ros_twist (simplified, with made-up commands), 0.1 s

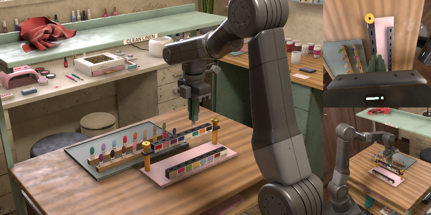R 539 38 155, 0 0 -100, -96 -28 0, 5. Base. Camera -573 523 706, 87 -29 -39, -33 -94 -3

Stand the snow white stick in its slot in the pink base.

twist: {linear: {x: -0.094, y: -0.194, z: -0.098}, angular: {x: 0.00, y: 0.00, z: 0.00}}
gripper: {position: 0.000}
cmd_vel: {linear: {x: 0.000, y: 0.000}, angular: {z: 0.00}}
